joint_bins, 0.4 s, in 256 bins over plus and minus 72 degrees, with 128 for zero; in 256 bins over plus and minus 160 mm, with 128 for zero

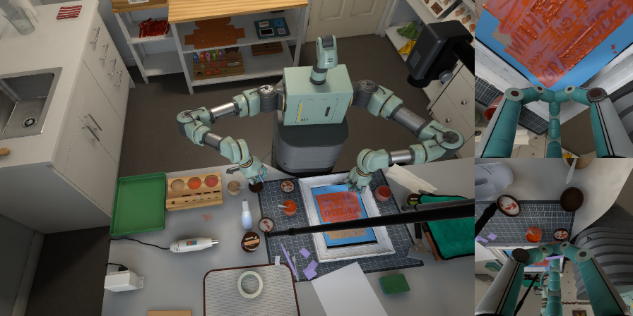R joints 102 70 -87 124 -97 101 48, 368 -262 199, -3 34 -94, -91 38 17, 1, tips 0 -8 146, 7 0 146, -9 7 147. L joints 94 43 -105 133 -125 96 -39, 361 176 60, 0 1 -100, -17 -99 -1, 0, tips 0 7 132, 5 -2 132, -8 -3 132. Torso joints 264. Base. Camera 950 -287 1280, -53 -5 -84, 0 100 -7

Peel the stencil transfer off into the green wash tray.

128 128 128 128 128 128 128 0 128 128 128 128 128 128 128 128 128 131 131 134 130 127 125 129 5 128 128 128 128 128 128 128 128 128 128 128 128 128
